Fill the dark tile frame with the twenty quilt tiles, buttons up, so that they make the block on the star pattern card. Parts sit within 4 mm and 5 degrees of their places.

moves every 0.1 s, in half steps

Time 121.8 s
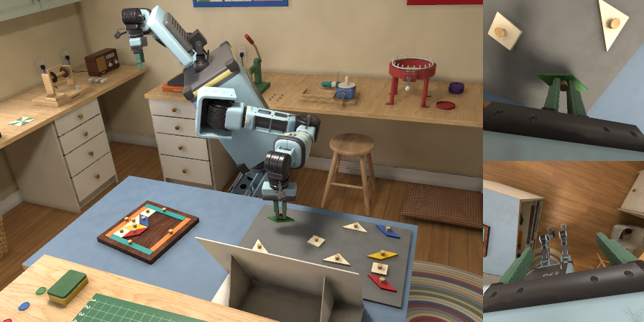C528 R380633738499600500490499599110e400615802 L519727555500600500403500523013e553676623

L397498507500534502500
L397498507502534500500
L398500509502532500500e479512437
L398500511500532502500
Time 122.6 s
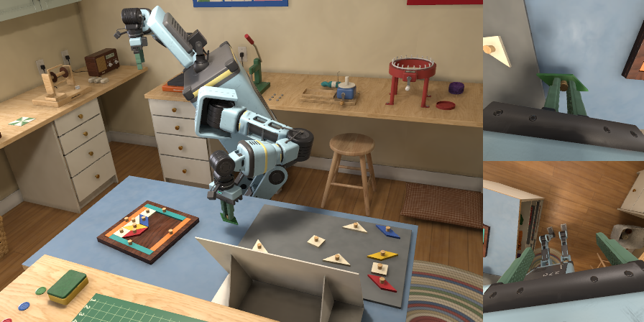C528 R380633738499600500490500599110e400616802 L473726559500600500427500568013e541678594

L397498521502532500500
L399498523500532502500
L401498525500534502500
L402498529500534500500
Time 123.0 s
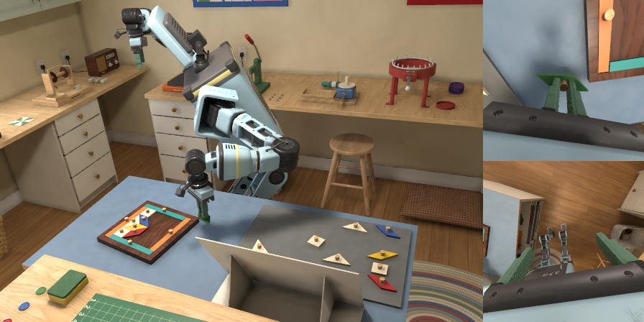C528 R380633738499600500490499599110e400616802 L451726564500600500446500584013e526677576

L400498531500532500500
L400498531502532502500
L402498531502534502500e402470445
L404500532500534502500e393460452
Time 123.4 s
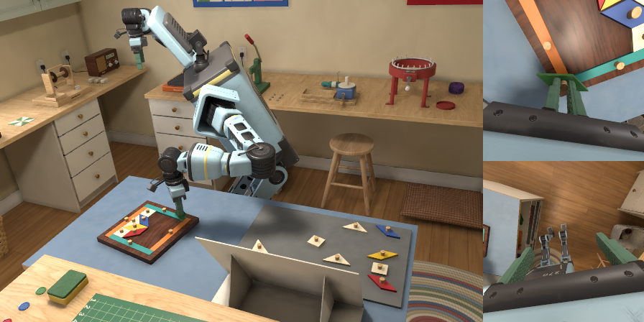C528 R380633738499600501490499599110e400615802 L428725571500600500469500595013e505672562

L404500532500532500500
L406500532502532500500
L410502528502530502500
L433518523500522502500
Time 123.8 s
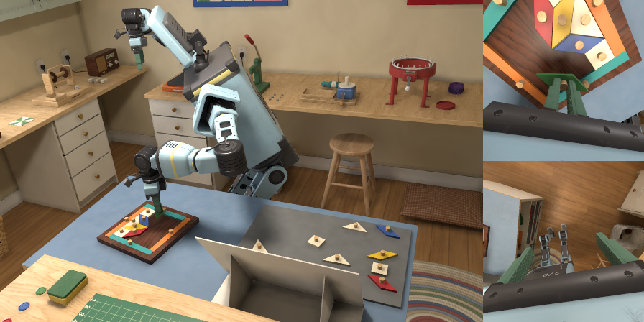C528 R380633738499600500490499599110e400615802 L408725578500600501493499600013e481663555

L458534515500514502500
L481538506500508502500
L496532502
L502518498
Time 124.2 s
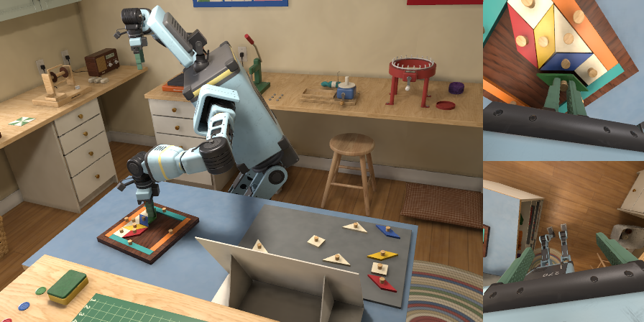C528 R380633738499600500490499599110e400615802 L402733580500600500500500600013e473661554

hold
hold
hold
L500502500
L500506500500498500500
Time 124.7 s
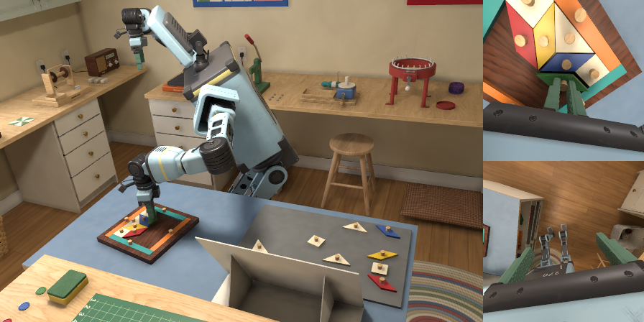C528 R380633738499600500490500599110e400615802 L402734580499600500500500600013e473661554

L500510500
L500512500
L498510504
L495508506
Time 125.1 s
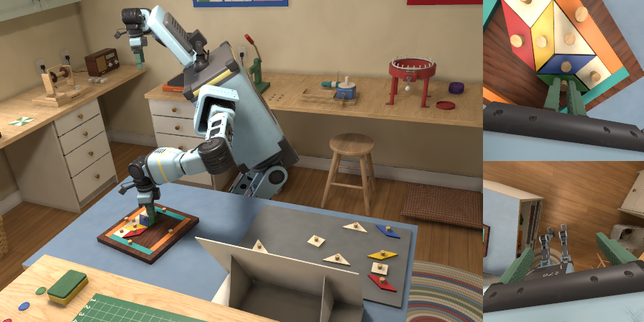C528 R380633738499600500490500599110e400615803 L402736580499600500499500600013e472661554

L495504506
L498502502500500500510
L500500500500500500508
hold
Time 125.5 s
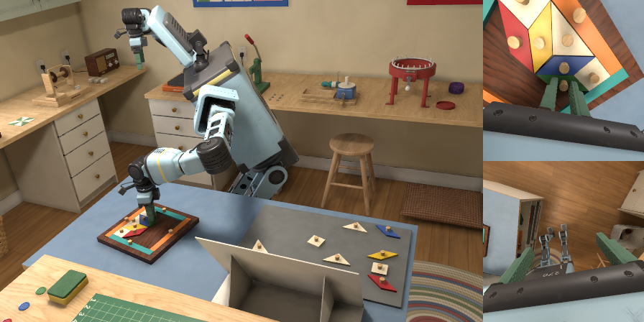C528 R380633738499600500490500599110e400615803 L401736581500600500499500600021e471661554

hold
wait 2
L500480500
L506462497
L530462485
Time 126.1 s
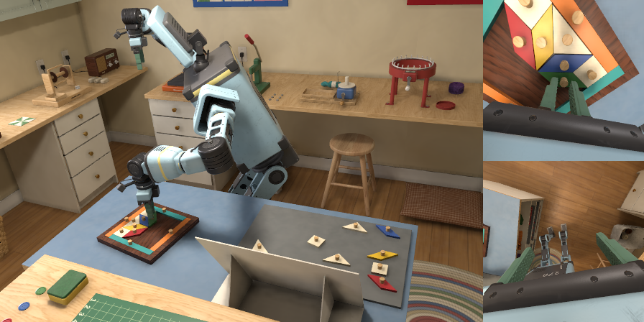C528 R380633738499600500490500599110e400615802 L402732580499600500499500600021e473661554

L560470470500500498505
L581482459e601536513
L592496454e610540524
L594502452500498500500e609536534
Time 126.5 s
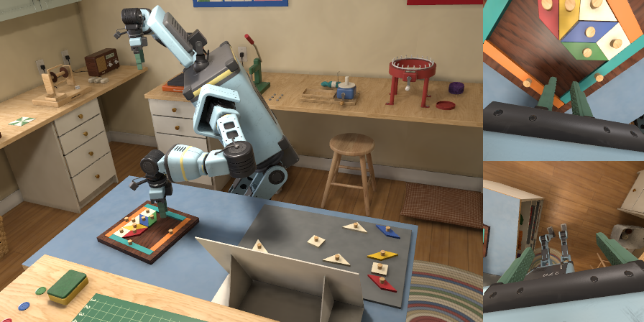C528 R380633738499600500490500599110e400615803 L415728573500600500499500600026e494668557

L596502452e610530542
L598502453
L596500450
L596500450
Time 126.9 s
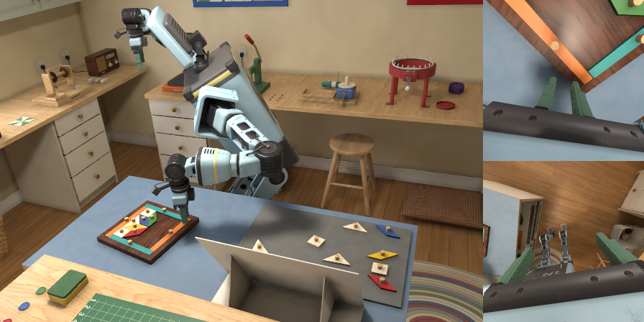C528 R380633738499600500490500599110e400616802 L439728562499600501498499600026e516675568

L598502453
L594500452
L594500452
L596502452500498498500
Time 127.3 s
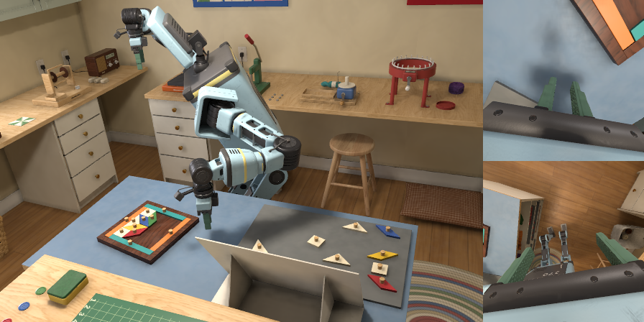C528 R380633738499600500490500599110e400616802 L461728551499600501498499600026e532677581

L596502452e543492547
L596502452e538484542
L596500450e534486540
L592500452498498500500e524494533
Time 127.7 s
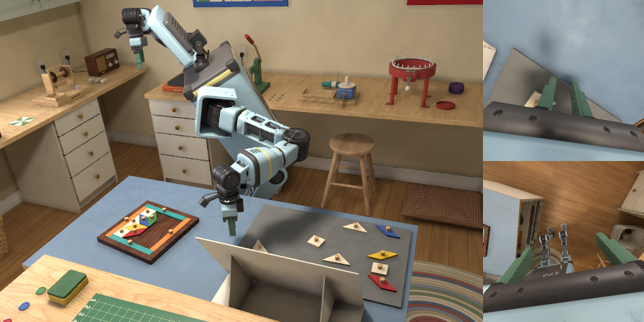C528 R380633738499600500490500599110e400615803 L482729540500600501498499600026e540674591

L587502455
L577506460
L562510469
L538516480
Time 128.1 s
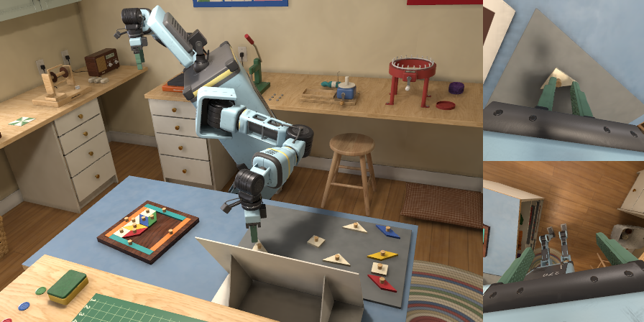C528 R380633738499600500490500599110e400616803 L499730532499600501497499600026e543674595

L517520492
L504514498
L500506500
hold
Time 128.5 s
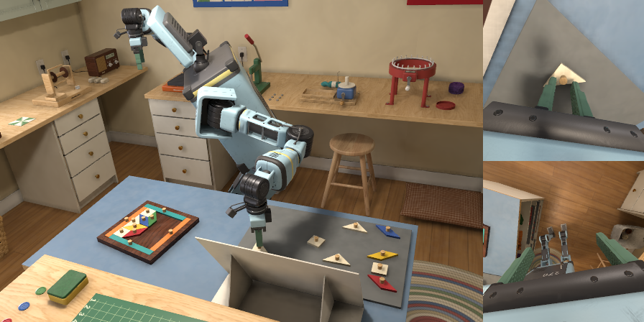C528 R380633738499600500490500599110e400615802 L501733531500600500497500600026e543675595

hold
L498510500
L500520500
L500522500
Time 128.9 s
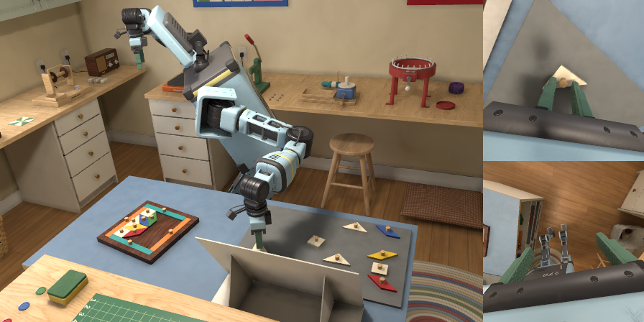C528 R380633738499600500490500599110e400615802 L501735531500600500497500600026e543675595

L500522500
L500514500
L500508500
hold
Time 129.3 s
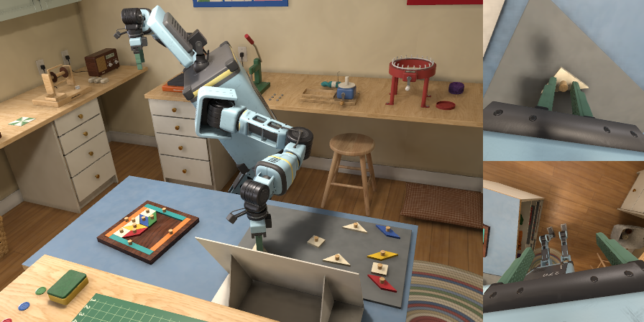C528 R380633738499600500490500599110e400615802 L501739531500600500497500600026e543677595

hold
L500500500500500500474
hold
hold
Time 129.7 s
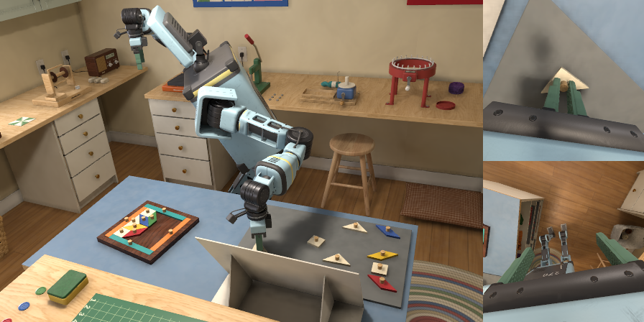C528 R380633738499600500490500599110e400615802 L501739531500600500497500600014e543677595

hold
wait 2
L500480500
L496460502500498500500
L481448512500494500500
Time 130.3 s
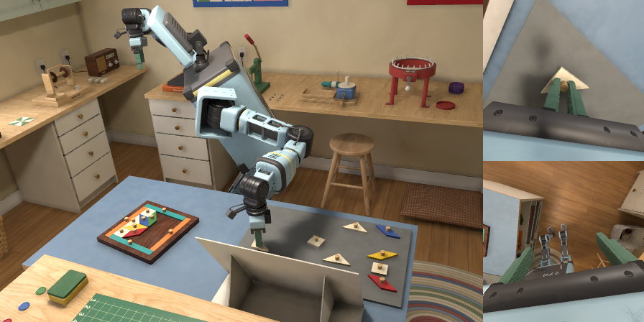C528 R380633738499600500490499599110e400615802 L500733531500600500496500600013e543675595

L461446524500488500500
L435464537500484500500
L414486549502484500500e488508483
L405498554502484500500e479516473
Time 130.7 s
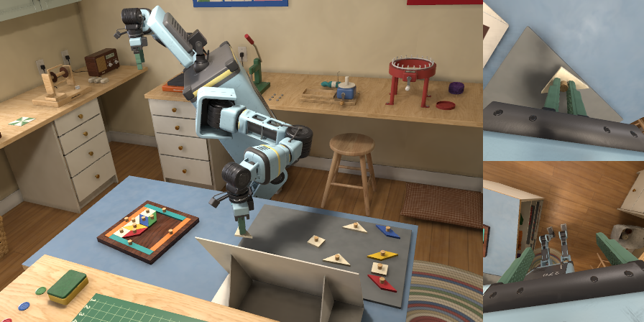C528 R380633738499600500490499599110e400616802 L485727540500600500484500599013e542673593

L407500554500482500500
L409498554500482500500
L407498554502484502500
L405498554502484502500
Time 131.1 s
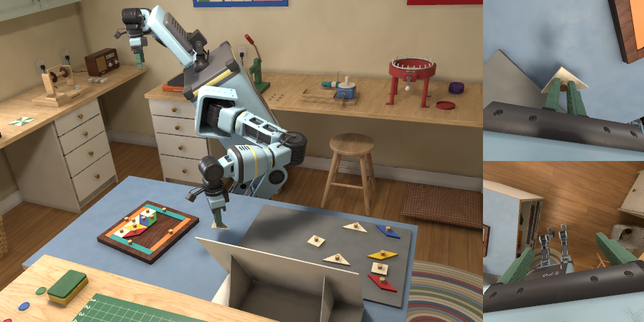C528 R380633738499600500490499599110e400615802 L464726552500600500472500596013e536676585

L408498552500484500500
L407498554500482500500
L407498554500482500500
L410498552500484500500
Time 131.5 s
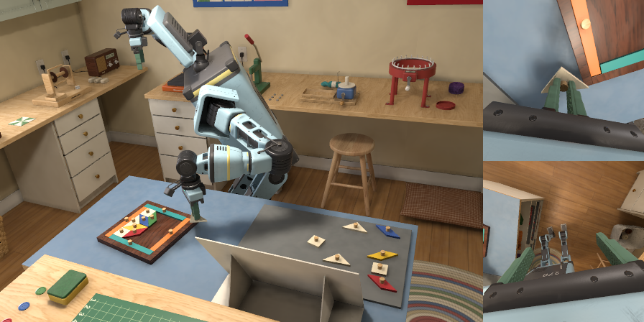C528 R380633738499600500490499599110e400615802 L444726564500600500460500591013e523676573

L407498554502484502500
L405498554502482502500
L408498552500482500500
L410498552500484500500
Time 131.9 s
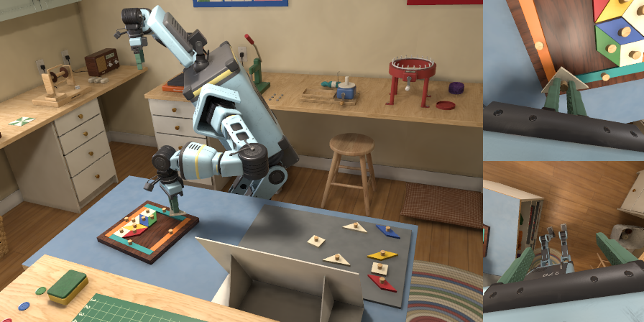C528 R380633738499600500490499599110e400615802 L423725576500600500448500586013e502672560

L416502549500484502500
L435518537500488502500
L457534525502492502500
L481538512
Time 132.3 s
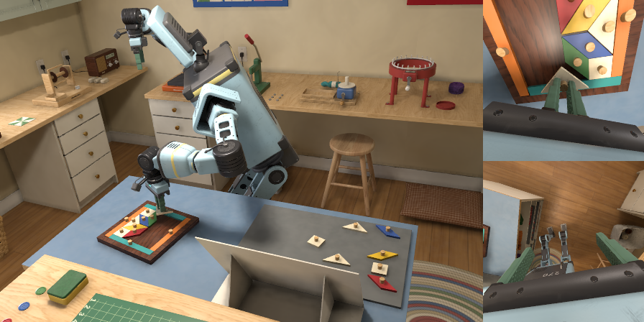C528 R380633738499600500490499599110e400615802 L411730583500600500442500581013e483665555

L496532504500498500500
L500518500
hold
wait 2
L500502498
